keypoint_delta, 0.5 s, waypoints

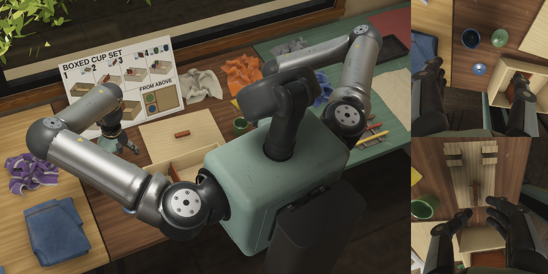R 284 1440 1138, 3 100 -8, 43 -9 -90, 25, tips 0 -22 145, 23 20 147, 0 20 147, -23 20 147. L -213 1373 983, 0 100 0, 84 0 55, 126, tips 0 76 145, 23 -74 147, 0 -74 147, -23 -74 147. Base. Camera 1554, 4 78 62, 100 -5 0

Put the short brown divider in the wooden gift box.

R500531500500500500499500500t500500500i500500500m500500500r500500500 L500500500500500500500500500
